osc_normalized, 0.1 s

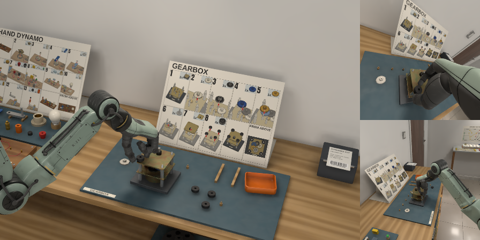R 490 -300 980, 1 0 -100, 72 -69 1, 15, tips 20 32 148, 20 82 150, 8 51 88, -13 48 80. Camera -777 -712 1944, 83 19 -53, 25 -97 4

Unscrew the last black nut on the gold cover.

[0.002, 0.003, -0.001, 0.001, 0.004, -0.216, 0.73, 0.000, 0.000, 0.000, 0.000, 0.000, 0.000, 0.000, 0.002, 0.008, 0.000, 0.000, 0.000]
